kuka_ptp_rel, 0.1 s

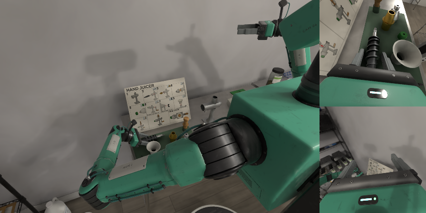R joints 61 48 -14 134 -105 66 28, 496 -167 617, 67 73 -10, 73 -68 -5, 110. L joints 30 53 -48 80 -63 67 -93, 551 291 19, -1 -82 -58, -100 2 0, 54. Torso joints 765. Base. Camera -122 471 796, 74 -29 -60, -37 -93 -1

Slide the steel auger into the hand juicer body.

L: PTP_REL {A1 0.00, A2 -0.11, A3 -0.05, A4 -0.06, A5 -0.06, A6 -0.06, A7 0.00}
